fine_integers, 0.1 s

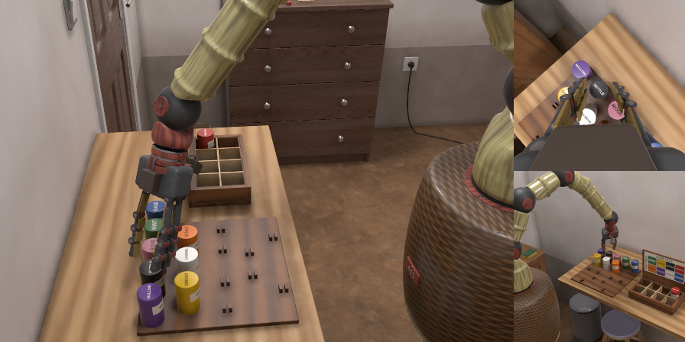R 704 -62 117, 27 30 -91, 74 -67 0, 52. Base. Camera 623 752 809, -12 -83 -54, -99 15 0
70442,-6176,11720,-26698,-11822,-5643,5194,0,0,0

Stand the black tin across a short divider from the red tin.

70224,-6339,10059,-26559,-11880,-5666,5197,-4,-8,-2
